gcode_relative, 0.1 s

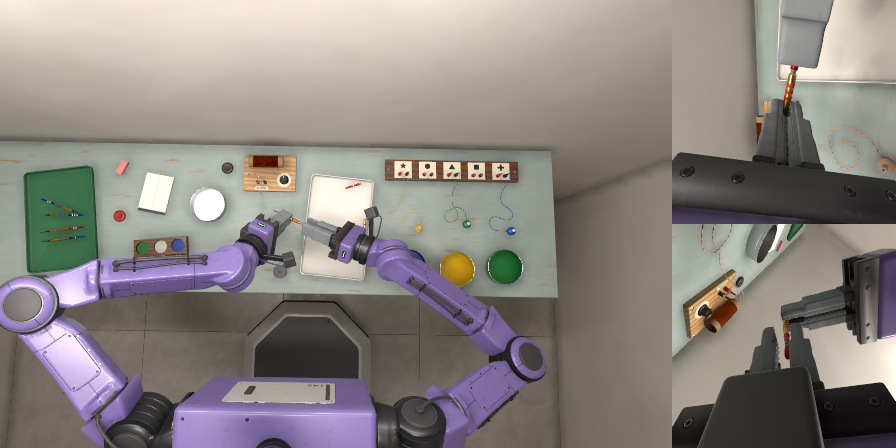R 460 -35 157, 36 91 -21, -54 39 74, 15. L 480 24 153, 59 -41 -69, -69 19 -70, 6. Base. Camera 341 -89 1169, 13 -1 -99, 2 -100 1

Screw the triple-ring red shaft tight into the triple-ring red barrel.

T2 G91 G1 X0.0 Y0.0 Z0.0 A0.0 B0.0 C0.0 S0.0
